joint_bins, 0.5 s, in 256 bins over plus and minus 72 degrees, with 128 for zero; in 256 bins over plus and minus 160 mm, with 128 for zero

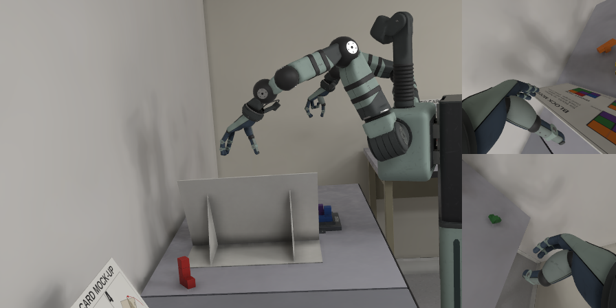R joints 167 61 39 98 73 -16 -60, 471 -398 335, -1 0 -100, 100 0 -1, 35, tips 13 15 105, 20 63 105, 5 63 105, -8 34 55. L joints 160 -2 -54 102 -50 -26 -9, 468 401 340, -1 -1 -100, -100 0 1, 81, tips 13 10 103, 18 -89 104, 3 -89 105, -11 -90 102. Torso joints 702. Base. Camera -231 1939 655, 42 -89 -19, -91 -41 -8

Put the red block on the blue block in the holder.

128 128 128 128 128 128 128 113 128 128 128 128 128 128 128 128 128 128 128 128 128 128 128 128 128 128 128 255 128 128 128 128 128 128 128 128 128 128 128 128 128 129 132 126
